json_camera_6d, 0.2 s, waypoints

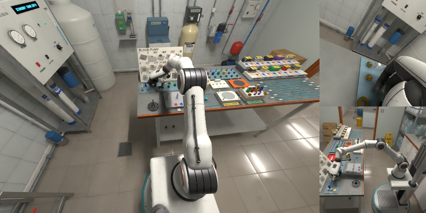R -33 -170 971, 0 64 77, -97 -19 16, 22, tips 23 36 155, 24 97 157, 9 61 105, -14 57 94, -30 55 85. Base. Camera 671, 0 -64 -77
{"arm": {"position": [-0.033, -0.170, 0.971], "rotation": [-0.248, 0.748, -0.616, -0.969, -0.193, 0.156], "gripper": 0.022, "thumb": [0.023, 0.036, 0.155], "index": [0.024, 0.097, 0.157], "middle": [0.009, 0.061, 0.105], "ring": [-0.014, 0.057, 0.094], "little": [-0.030, 0.055, 0.085]}, "base": [0.000, 0.000, 0.000]}

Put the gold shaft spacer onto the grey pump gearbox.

{"arm": {"position": [-0.032, -0.164, 0.973], "rotation": [-0.248, 0.748, -0.615, -0.969, -0.193, 0.155], "gripper": 0.022, "thumb": [0.023, 0.036, 0.155], "index": [0.024, 0.097, 0.157], "middle": [0.008, 0.061, 0.105], "ring": [-0.014, 0.057, 0.094], "little": [-0.030, 0.055, 0.085]}, "base": [0.000, 0.000, 0.000]}
